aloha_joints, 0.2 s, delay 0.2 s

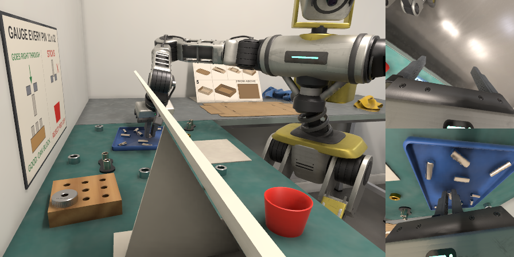R joints 97 63 -113 113 -104 100 -20, 360 -377 826, -16 -46 -87, 95 -33 0, 10. L joints 38 106 -31 112 105 -92 13, 303 463 960, 0 0 -100, 0 100 0, 110. Torso joints 331. Base. Camera 882 324 1096, -69 -67 -28, -70 71 3
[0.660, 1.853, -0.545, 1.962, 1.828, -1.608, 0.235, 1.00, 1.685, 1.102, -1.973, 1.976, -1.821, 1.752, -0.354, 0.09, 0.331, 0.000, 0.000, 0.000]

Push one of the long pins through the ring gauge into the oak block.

[0.659, 1.852, -0.544, 1.960, 1.827, -1.608, 0.235, 1.00, 1.805, 1.168, -1.822, 1.925, -1.620, 1.797, -0.400, 0.00, 0.331, 0.000, 0.000, 0.000]
